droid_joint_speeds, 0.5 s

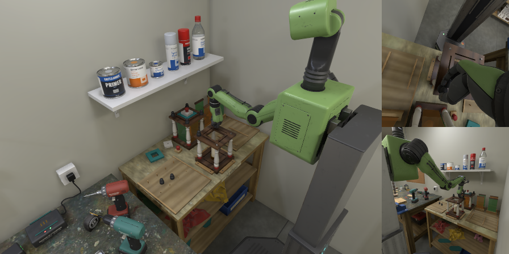R joints 43 -3 59 -105 -163, 628 -161 238, 55 -13 -83, -80 22 -56, 21, tips 15 29 124, 23 63 125, 6 67 125, -10 40 63. Torso joints 868. Base. Camera -215 698 1067, 63 -51 -58, -65 -76 -5

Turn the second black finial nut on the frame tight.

[0.25, -0.04, -0.49, 0.29, 1.79, 0.94, 0.000, 0.000, 0.000, 0.001, -0.002, -0.001, -0.002, -0.002, 0.000, 0.000, 0.001, -0.008, 0.000, 0.000, 0.000, 0.000]
